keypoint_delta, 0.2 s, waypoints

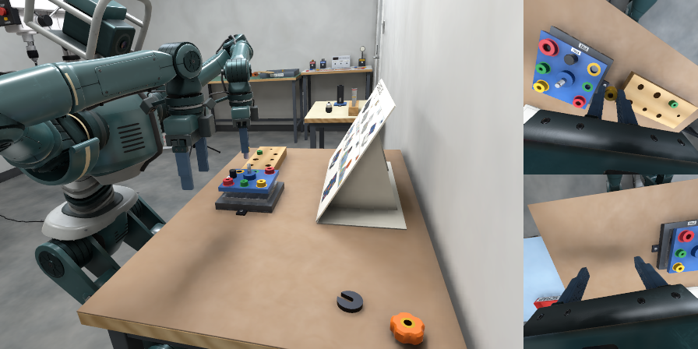R -145 231 608, -1 100 0, 16 0 99, 81. L -67 277 918, 0 100 0, 0 0 100, 21. Base. Camera 395, -3 37 93, 100 7 0

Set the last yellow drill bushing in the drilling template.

R500500500 L485505470499500477499500519 B500500500
